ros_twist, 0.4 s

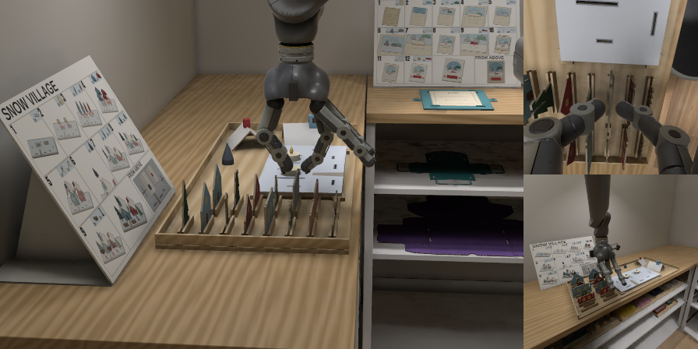R 566 127 97, 0 0 -100, -100 6 0, 12, tips 0 -19 176, 30 123 159, 0 16 178, -30 124 157. Base. Camera 525 1552 531, 7 -95 -31, -100 -7 -2

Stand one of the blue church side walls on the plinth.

twist: {linear: {x: 0.000, y: -0.001, z: -0.046}, angular: {x: 0.00, y: 0.00, z: 0.00}}
gripper: {position: 0.006}
thumb: {thumb_x: 0.000, thumb_y: 0.002, thumb_z: 0.000}
index: {index_x: 0.000, index_y: 0.000, index_z: 0.000}
middle: {middle_x: 0.000, middle_y: -0.006, middle_z: 0.000}
ring: {ring_x: 0.000, ring_y: 0.000, ring_z: 0.000}
cmd_vel: {linear: {x: 0.000, y: 0.000}, angular: {z: 0.000}}
